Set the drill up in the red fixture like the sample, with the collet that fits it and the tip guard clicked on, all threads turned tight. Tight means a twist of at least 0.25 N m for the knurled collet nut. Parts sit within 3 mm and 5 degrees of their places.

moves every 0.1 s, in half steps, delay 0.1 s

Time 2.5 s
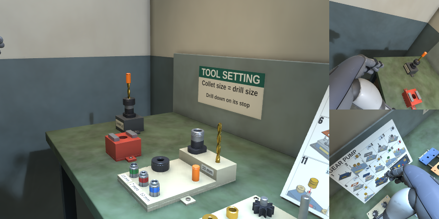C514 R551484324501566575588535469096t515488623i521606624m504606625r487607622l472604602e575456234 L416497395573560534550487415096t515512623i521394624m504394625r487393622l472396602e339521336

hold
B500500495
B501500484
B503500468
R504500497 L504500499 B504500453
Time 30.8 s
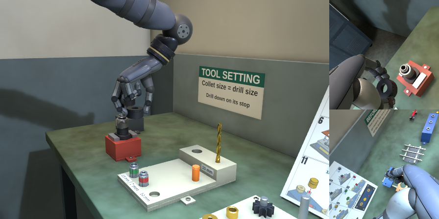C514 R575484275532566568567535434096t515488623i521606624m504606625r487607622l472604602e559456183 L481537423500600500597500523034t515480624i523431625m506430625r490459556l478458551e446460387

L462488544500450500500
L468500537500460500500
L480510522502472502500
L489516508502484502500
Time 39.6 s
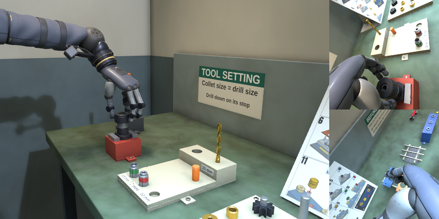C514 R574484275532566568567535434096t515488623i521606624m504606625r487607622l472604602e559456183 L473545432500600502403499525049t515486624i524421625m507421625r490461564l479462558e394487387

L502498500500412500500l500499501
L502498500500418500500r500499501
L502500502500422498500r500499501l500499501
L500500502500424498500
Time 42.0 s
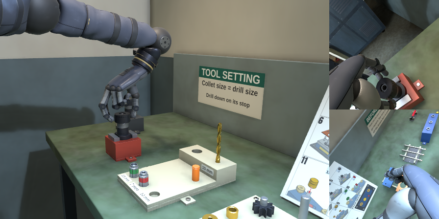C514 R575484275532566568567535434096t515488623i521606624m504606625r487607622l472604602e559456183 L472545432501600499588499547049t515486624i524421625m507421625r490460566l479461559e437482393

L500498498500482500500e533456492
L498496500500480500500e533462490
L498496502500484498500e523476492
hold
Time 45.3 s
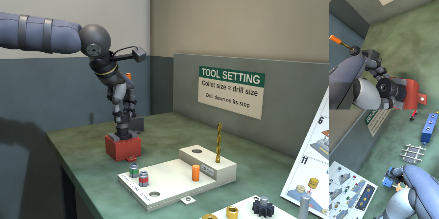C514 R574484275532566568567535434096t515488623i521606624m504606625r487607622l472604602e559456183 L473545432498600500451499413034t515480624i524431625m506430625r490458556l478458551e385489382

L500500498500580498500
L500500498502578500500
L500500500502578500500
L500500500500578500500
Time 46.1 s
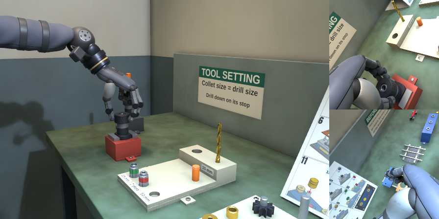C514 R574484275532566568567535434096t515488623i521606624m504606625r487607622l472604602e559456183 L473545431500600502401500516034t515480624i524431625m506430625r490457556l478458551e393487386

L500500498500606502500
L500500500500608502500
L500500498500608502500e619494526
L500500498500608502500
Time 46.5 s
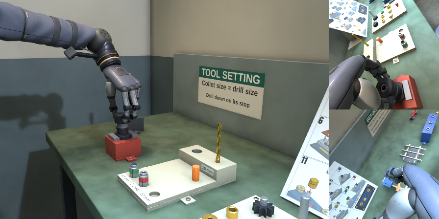C514 R574484275532566568567535434096t515488623i521606624m504606625r487607622l472604602e559456183 L472545431502600502433500574034t516480624i524431625m506430625r490457556l478458551e410484392

L500500500501610504500
L500500500501610504500e604498501
L500500500501608504500
L500498500501594504500
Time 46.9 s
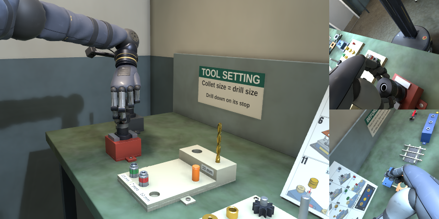C514 R574484275532566568567535434096t515488623i521606624m504606625r487607622l472604602e559456183 L472546432504600501507499600034t516480624i524431625m506430625r490457556l478458551e432484394

L500500500501574504500t498483496
L500500500501546504500
L502498498
L502498498500504502500
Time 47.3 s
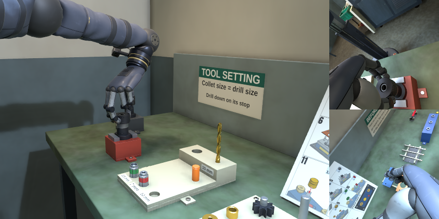C514 R574484275532566568567535434096t515488623i521606624m504606625r487607622l472604602e559456183 L472546432503600499558499582034t516480624i524431625m506430625r490457556l478458551e439483393

hold
Lt498486497i499507498m501506498
L502500498500498502500t499494499i500503499m500503499
L502500498500494502500t500501500i500499500m500499500
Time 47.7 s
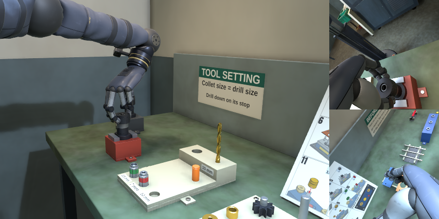C514 R574484275532566568567535434096t515488623i521606624m504606625r487607622l472604602e559456183 L472546432503600499559499581034t516480624i524431625m506430625r490457556l478458551e439483393

L502498498500474502500t500502500i500498500m499498500e498498498
L500498498500448502500t500503500i500497500m500497500
L500500498500424502500t500503500i500496500m500496500
L498502498500406502500t500505500i500493500m500494500r500502504l500502502e448506504
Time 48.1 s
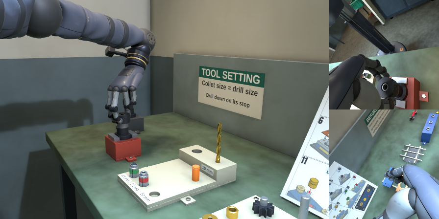C514 R575484274532566568567535434096t515488623i521606624m504606625r487607622l472604602e559456183 L473545432503600500534499594040t516482624i524428625m506427625r490457556l478458551e438483393

L498500498500398500500t500503500m500495500l500501503
L500498498500398500500t499501500r500502507l501502506
L500498498500398500500r500500504e397494493
L502498498500396498500r500500504l500500503
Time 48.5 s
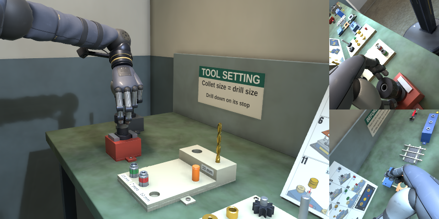C514 R574484275532566568567535434096t515488623i521606624m504606625r487607622l472604602e559456183 L473546432501600502452499587049t515486624i524421625m506421625r490459562l479460557e418484393

L501500496500396498500l500500502
L502500498500398498500r500500502l500500502
L502498500500400498500r500500502
L502500500500404500500
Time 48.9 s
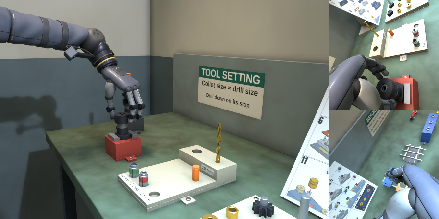C514 R574484275532566568567535434096t515488623i521606624m504606625r487607622l472604602e559456183 L473546431500600501404499528049t515485624i524421625m506421625r490459565l478460559e395486387

L502500500502410500500r500501501
L502498500502418498500
L502498500500422498500
L502500500500424500500
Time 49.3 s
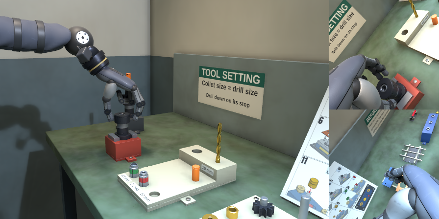C514 R575484274532566568567535434096t515488623i521606624m504606625r487607622l472604602e559456183 L473545432499600502404500473049t515485624i524421625m506421625r490460566l478460559e386489382

L502500502500424500500
L500500502500422500500
L501500504500418500500
L501500504500414500500
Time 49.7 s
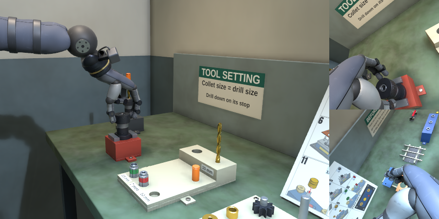C514 R575484275532566568567535434096t515488623i521606624m504606625r487607622l472604602e559456183 L473545432499600501434500424049t515485624i524421625m506421625r490460566l479460559e384490381

L501500504500406500500
Re500500498 L498500502500400500500e568472534
L498500502500396500500
L497496505500396500500
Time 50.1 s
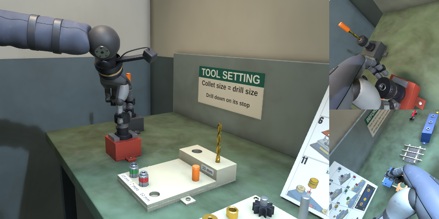C514 R574484275532566568567535434096t515488623i521606624m504606625r487607622l472604602e559456183 L473545432500600500510500400049t515485624i524421625m506421625r490460566l479460559e398484388

L496502501498396502500
L496500501498396502500e598476522
L498500500498394500500
L498498500498394500500
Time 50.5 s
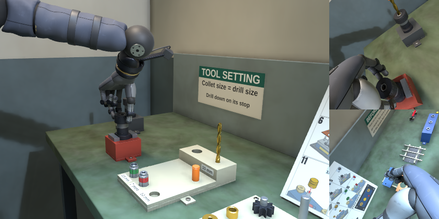C514 R575484275532566568567535434096t515488623i521606624m504606625r487607622l472604602e559456183 L473546433500600499570499429049t515485624i524421625m506421625r490460566l479460559e412481392

L498500498496396501500
L498500498498398500500
L497502496498398500500e561504501
L497502496498400500500e555496498
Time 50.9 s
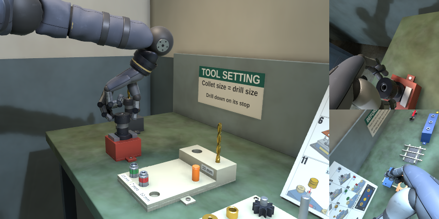C514 R575484275532566568567535434096t515488623i521606624m504606625r487607622l472604602e559456183 L472546432501600498600499499049t515485624i524421625m506421625r490460566l479460559e428482394

L500498498500426500500
L500498500500460500500e520496498
L498498500500478500500
L500500498500484500500e516480497
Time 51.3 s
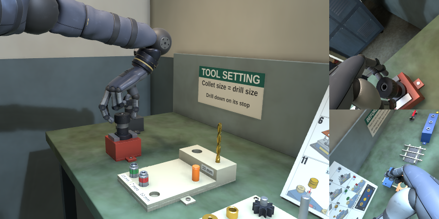C514 R575484275532566568567535434096t515488623i521606624m504606625r487607622l472604602e559456183 L472546432502600499589499545049t515485624i524421625m506421625r490460566l479460559e437481394

L501504496498486500500e529458490
L500498500500484500500e534450487
L498496502502482500500e526464489
L498498500500486500500
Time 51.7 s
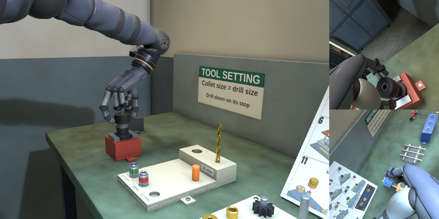C514 R575484274532566568567535434096t515488623i521606624m504606625r487607622l472604602e559456183 L472546432502600499582499557049t515485624i524421625m506421625r490460566l479460559e443473391

L498500500500494500500
hold
hold
Lt500499500i500501500m500501500
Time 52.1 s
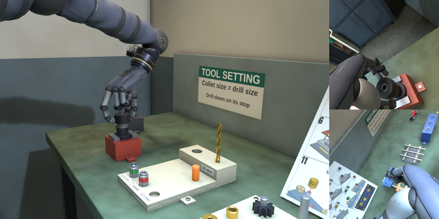C514 R574484275532566568567535434096t515488623i521606624m504606625r487607622l472604602e559456183 L472546432502600499580499560049t515485624i524421625m506421625r490460566l479460559e444473391

Lt500491500i500509500m500509500
L500500500500502500500t500497500i499501500m500501500
L498500500500504500500t501492499i499503500m500503499r500500499l500500499
L500500500500510500500t500501500i500505500m500505500r500500501l500501500
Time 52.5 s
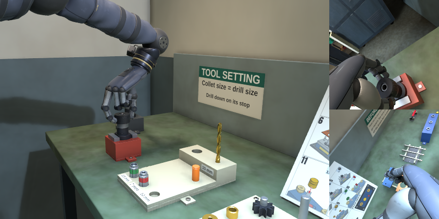C514 R575484275532566568567535434096t515488623i521606624m504606625r487607622l472604602e559456183 L472546432502600499581499558041t515481624i523425625m506425625r490460566l478460559e443472391

L500500500500522500500i500505500m500505500e488502502
L500498500500538500500i500505500m500504500r500500501e476506504
L498500500500560500500t500496500i500501500m500501500e467504506
L500500502500580500500t500489498i500503499m500503499r500500498l501499499e456502506
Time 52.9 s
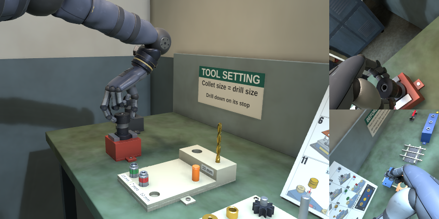C514 R575484275532566568567535434096t515488623i521606624m504606625r487607622l472604602e559456183 L472546432502600499595499532038t515482625i524430625m506429625r490460566l478461559e439473392

L502500502500596500500t501482496i499506498m500506498r500500497l501499497
L502500502502602500500t500485497e436502504
L502500502502604500500t500488498m500505498r500500497l501500497e421516503
L502500502502606500500t500487498i499507499m500507498r500500497
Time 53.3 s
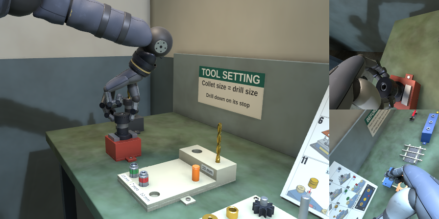C514 R575484274532566568567535434096t515488623i521606624m504606625r487607622l472604602e559456183 L473546432501600498595499468035t516479624i524429625m506429625r490460564l479460557e429473393

L502500502500606500500t500485497l500500498e411524494
L502500500500606500500t500484497i499507499r500500497l500500498e400540488
L502500500502606500500t499490498i500505499m501505498l500500498
L502500500502606500500t500489498m501506498r500500497l500499498
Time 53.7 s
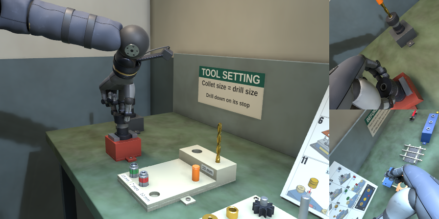C514 R575484275532566568567535434096t515488623i521606624m504606625r487607622l472604602e559456183 L473546432499600498543499410034t515479624i523430625m505429625r491460560l479460554e410479392

L502500500500606500500t500490498m501505498r500499497l500499498
L504500499500604500500t500489498
L504500497502598500500l500499499
L502500498502592500500m500505499r499499499l500499499
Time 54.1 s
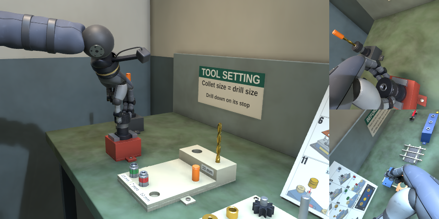C514 R574484275532566568567535434096t515488623i521606624m504606625r487607622l472604602e559456183 L473546432498600500458499409035t514480624i524430625m506429625r491459557l479459552e387488384

L502498498500586498500t501489498
L502498498500580498500r499499499
L502500498502578500500r500498499
L502500498502578500500
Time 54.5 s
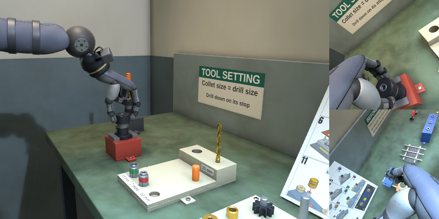C514 R574484275532566568567535434096t515488623i521606624m504606625r487607622l472604602e559456183 L473546432499600501417499444035t515480624i524430625m506429625r490458556l478458551e383490381

L502500498500578500500
L502500498500580500500
L502500498500586500500
L499500496500592500500t501485497i499505499m500506498
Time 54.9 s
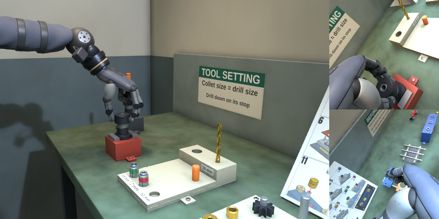C514 R574484275532566568567535434096t515488623i521606624m504606625r487607622l472604602e559456183 L473546432499600502400499499035t516480624i524430625m506429625r490457556l478458551e387488383

L499500496500600500500t500484497i499506499e584478535
L500500498500604500500t500483497m500507498
L500498498500606500500
L499500496500608502500t500484496i499507498e619490524
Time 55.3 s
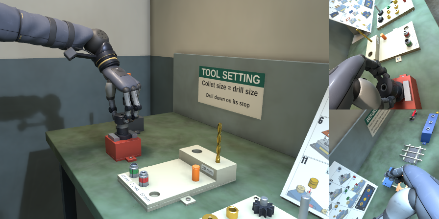C514 R574484275532566568567535434096t515488623i521606624m504606625r487607622l472604602e559456183 L473546432501600502426500567034t516479624i524430625m506429625r490457556l478458551e404484391

L500500498500608502500
L498498498500608502500
L498500498500608502500
L498500498501608504500t496484497e576494494
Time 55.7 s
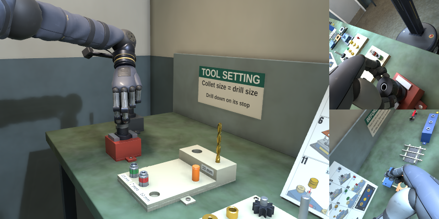C514 R575484275532566568567535434096t515488623i521606624m504606625r487607622l472604602e559456183 L472546432504600501507499600034t518479624i524430625m506430625r490457556l478458551e432484394

L498498498501594504500
L498498500501574504500
L498498500500546502500
hold
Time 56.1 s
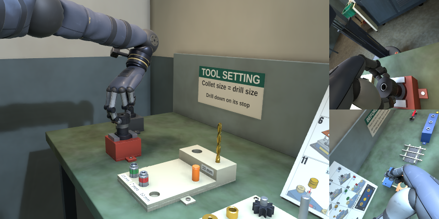C514 R575484275532566568567535434096t515488623i521606624m504606625r487607622l472604602e559456183 L472546432503600499556499583034t516479624i524430625m506430625r490457556l478458551e439483393

hold
hold
Lt499491498i499504499m500504499
L500494498t500499500i500501500m500501500
L500488498t500501500i500499500m500499500
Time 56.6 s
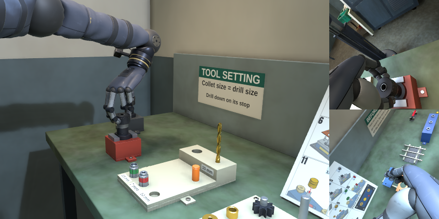C514 R575484275532566568567535434096t515488623i521606624m504606625r487607622l472604602e559456183 L472546432503600499559499581035t516480624i524430625m506429625r490457556l478458551e439483393

L500482498t500502500i500497500m500497500
L500472498t500503500i500496500m500496500e500480498
L500466500t500506500i500493500m500492500r500501502l500501501e506472497
L500466500t500510500i500489501m500489500r500502504l500501504e503472495
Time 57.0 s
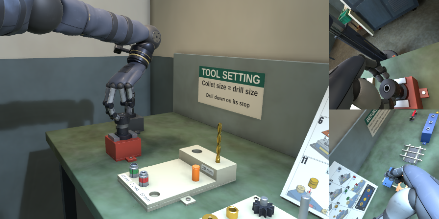C514 R575484275532566568567535434096t515488623i521606624m504606625r487607622l472604602e559456183 L472542432502600499559499581040t516482625i524427625m506426626r490457556l478458551e439480393

L500474500t500508500r500503505l500501503e504480497
L500486500t500504500i500494500r500501506l501501505e502488498
Ll500500503
Lr500500504l500500503
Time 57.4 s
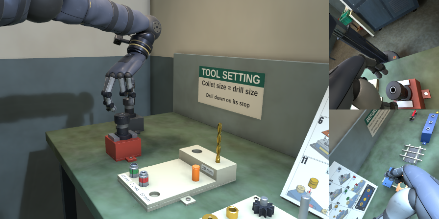C514 R575484274532566568567535434096t515488623i521606624m504606625r487607622l472604602e559456183 L472537432502600499559499581060t515491625i524417626m506416626r490460561l478460555e440476392

Ll500500502
Li499500500r500500502
Lr500500501
L500496500500494500500t500492500i500509500m500509500r500500501l501501502
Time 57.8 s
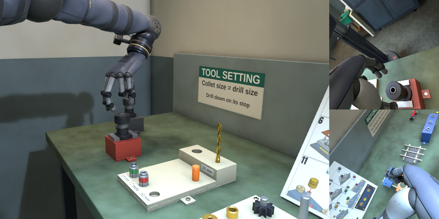C514 R575484275532566568567535434096t515488623i521606624m504606625r487607622l472604602e559456183 L472537432502600499559499581060t515491625i524416625m506416625r490460565l478460558e440476392

L504488497500480502500t500489500i500512500m500512500e504492497
L513482491500462502500t499489500i500512500m500512500e504490497
L524476485500444500500t499495500i500505500m500506500e492498501
L535476479500428500500t500497500i500503500m500503500e472512505
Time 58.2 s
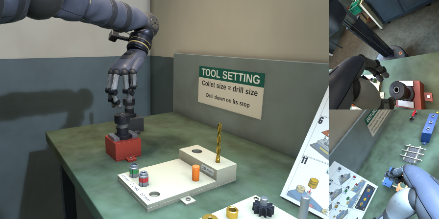C514 R575484275532566568567535434096t515488623i521606624m504606625r487607622l472604602e559456183 L474534431501600500541499591038t515480625i524428625m506428626r490460566l479461560e440475392

L542478476498416500500t500501500i500501500
L545482471498408498500t501495499i500504499m500504499r500500499l500500499
L549484468498404498500t500497500i500501500m501500500r499500500l500500499
L551486468498404498500t500493499i500503500m500503499r500500499
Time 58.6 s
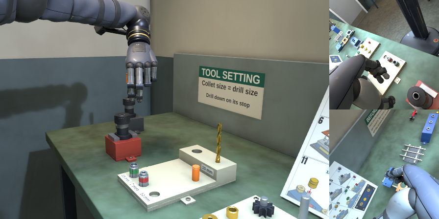C514 R575484275532566568567535434096t515488623i521606624m504606625r487607622l472604602e559456183 L484530425501600500478500598032t515478624i524431625m506431625r490460566l479461559e431476393

L553488468500406498500t499500500i500499500m500499500r500500501l500500501
L553492468500406498500t500501500i500499500m500499500
L553494468499404496500
L551494470499408496500
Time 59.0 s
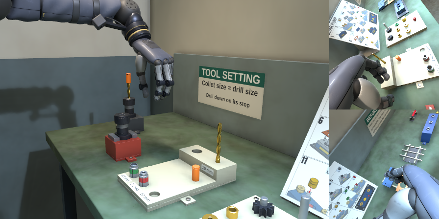C514 R575484275532566568567535434096t515488623i521606624m504606625r487607622l472604602e559456183 L495528418501600500419500559031t515476624i524430625m506430625r490460567l479461560e414476392

L547494471501416496500e457492488
L543498471501422496500r500500499
L540498474501430496500
L538500476500434498500
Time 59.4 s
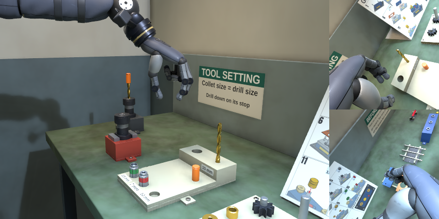C514 R575484274532566568567535434096t515488623i521606624m504606625r487607622l472604602e559456183 L506527412503600502400503495032t515477624i524430625m506430625r490460566l479461560e405475390

L538500476500434498500e519494505
L538502476500432498500e528506509
L537502479500432498500e545508512
L541502478502426498500e566506514
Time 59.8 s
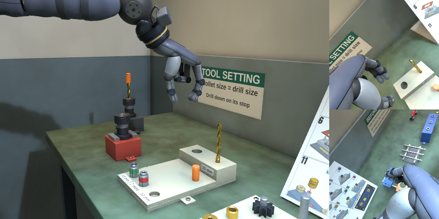C514 R574484275532566568567535434096t515488623i521606624m504606625r487607622l472604602e559456183 L514527407502600503415503448032t515477624i524430625m506430625r490460566l479461560e411475391

L548506473502416498500e598496512
L553508470502408498500e625478503
L553512470502406498500e643474491
L550514472502408500500e647480478
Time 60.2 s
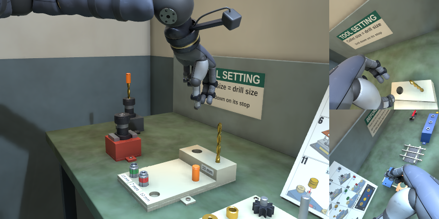C514 R575484275532566568567535434096t515488623i521606624m504606625r487607622l472604602e559456183 L525529401502600505465505407032t515477624i524430625m506430625r490460566l479461560e436472392

L540520476502418500500e627488472
L527524483502436500500e598496471
L513522491502458500500
L504518497500478500500
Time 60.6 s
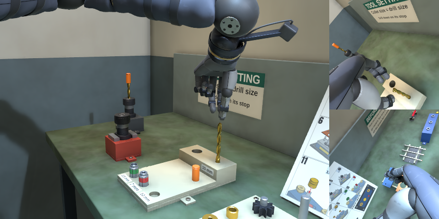C514 R575484274532566568567535434096t515488623i521606624m504606625r487607622l472604602e559456183 L531533397499600506510506401032t515477624i524430625m506430625r490460566l479461560e455470388

L500510500500492500500
L500502500500498500500
hold
hold
L500512500t500495500i500505500m500505500
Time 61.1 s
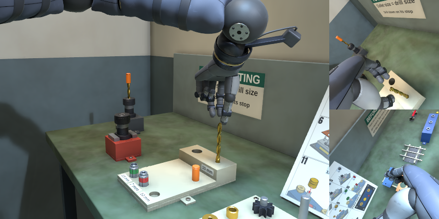C514 R575484275532566568567535434096t515488623i521606624m504606625r487607622l472604602e559456183 L531535397499600506517506402032t515477624i524430625m506430625r490460566l479461560e459471386

L500526502
L500538502t500495500i500505500m500505500
L500542502t500496500i500505500m500505500
L500536500t500496500i500505500m500505500
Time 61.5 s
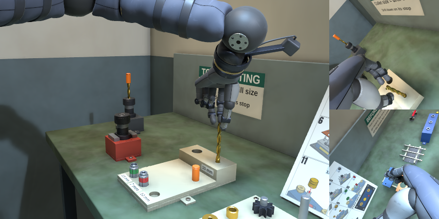C514 R575484275532566568567535434096t515488623i521606624m504606625r487607622l472604602e559456183 L532540397499600506516506402022t515472624i524435625m506435625r490460566l479461560e460474387

L500528498t500496500i500505500m500505500
L500514500t500496500i500505500m500505500
Lt500496500i500505500m500505500
Lt500496500i500505500m500505500
